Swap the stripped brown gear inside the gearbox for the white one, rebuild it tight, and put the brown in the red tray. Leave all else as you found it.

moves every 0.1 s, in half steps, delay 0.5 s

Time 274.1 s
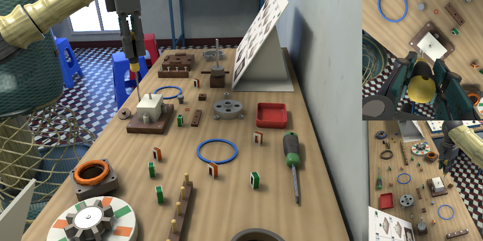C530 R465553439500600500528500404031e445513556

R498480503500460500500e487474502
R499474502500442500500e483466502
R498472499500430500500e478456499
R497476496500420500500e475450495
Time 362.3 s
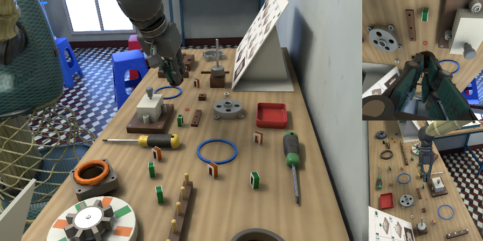C530 R497569432525586544414499550010e408459474

R607502480499538497500e558552519
R595512482499534497500e554554514
R578524484498528499500e547552510
R552538488498520499500e537544504
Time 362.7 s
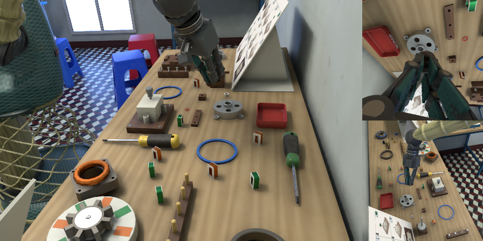C530 R521569427536586536431499572010e421468478

R532548492499512497500e526534498
R514542496499506497500
R503528499
R499512502
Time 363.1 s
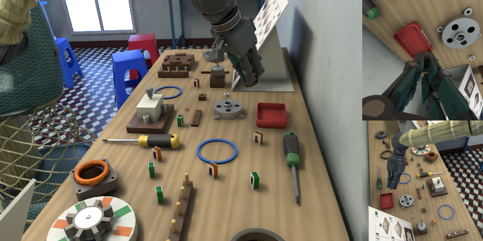C530 R542570423543587525452499587010e433480481

hold
hold
hold
R506504506
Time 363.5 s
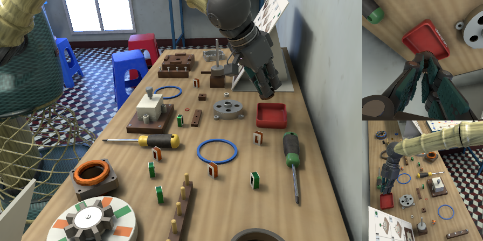C530 R549579422546586522458499591010e437485481

R512514511
R517534514
R517548514
R511548509e518526501
R503540502
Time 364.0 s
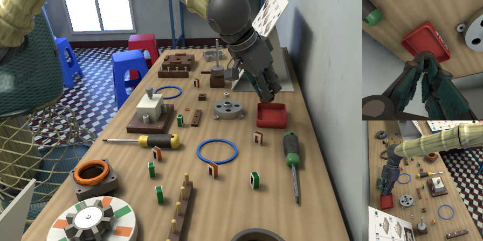C530 R549580422546586521458500591010e437486481

R499526502
R497518501
hold
hold
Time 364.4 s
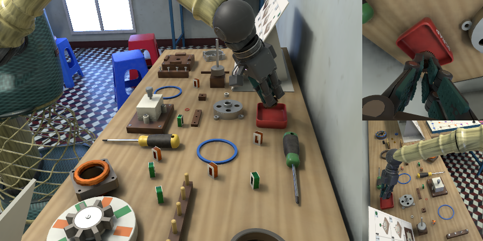C530 R552588425546586521458500591010e441491481

hold
hold
hold
hold
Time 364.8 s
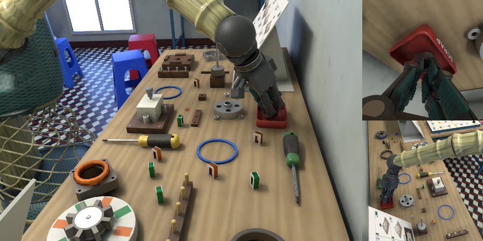C530 R552594425546586521458500591010e442493480

R501498503
hold
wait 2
R499498502500500500514
hold
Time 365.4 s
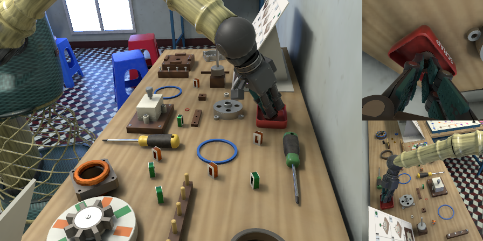C530 R552594425546586521458500591010e442493480

hold
hold
R497492498
R490480497
R479460493500500500540
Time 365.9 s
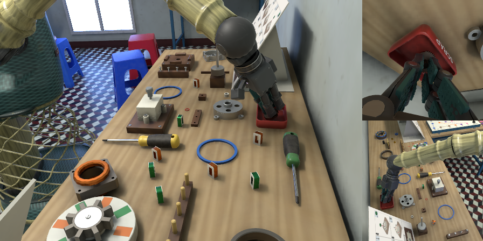C530 R553594425546586521458500591018e442493480

R470436488500500500540e473460508
R465416485500500500540e467452509
R462406486500500500523e463448509
R467408486e466454508
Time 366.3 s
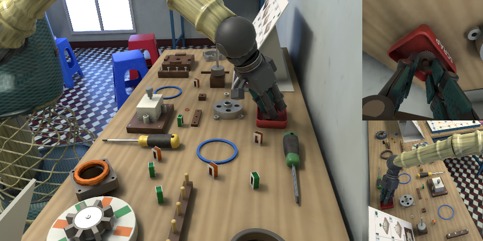C530 R552593425546586521458500591024e441491480

R474422490
R482444492
R487466495
R492482498
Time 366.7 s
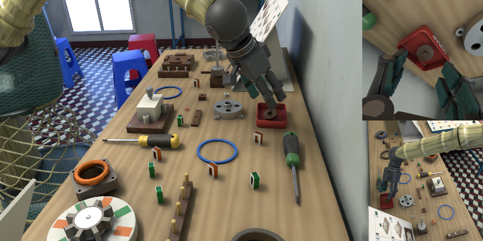C530 R546579422546586521459500591070e434481481

R497492501
hold
hold
hold
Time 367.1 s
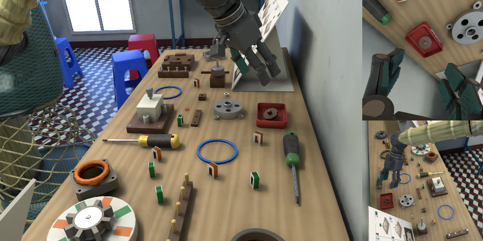C530 R540564419546586521459500591070e429475482

hold
hold
hold
hold
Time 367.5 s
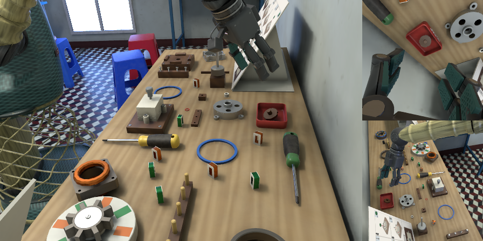C530 R540562419546586521459500591070e428475482

hold
hold
hold
hold
